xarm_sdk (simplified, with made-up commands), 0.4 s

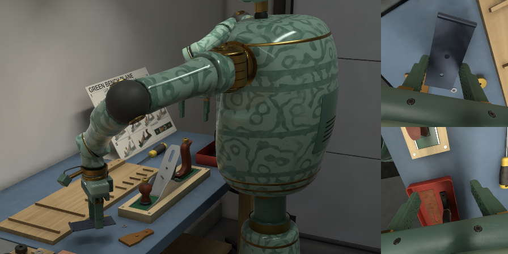R 374 -177 1073, 1 1 -100, 100 1 1, 80. L 372 406 941, 2 0 -100, 77 -63 1, 49. Base. Camera -453 1501 1616, 43 -85 -30, -89 -45 0
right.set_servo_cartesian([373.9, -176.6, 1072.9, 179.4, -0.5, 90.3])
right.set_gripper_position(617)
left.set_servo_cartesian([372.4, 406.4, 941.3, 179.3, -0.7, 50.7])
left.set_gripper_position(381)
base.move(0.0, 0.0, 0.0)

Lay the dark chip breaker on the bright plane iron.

right.set_servo_cartesian([374.1, -177.5, 1073.2, 179.3, -0.5, 90.3])
left.set_servo_cartesian([356.1, 321.4, 1010.2, 179.5, 0.2, 59.7])
left.set_gripper_position(305)
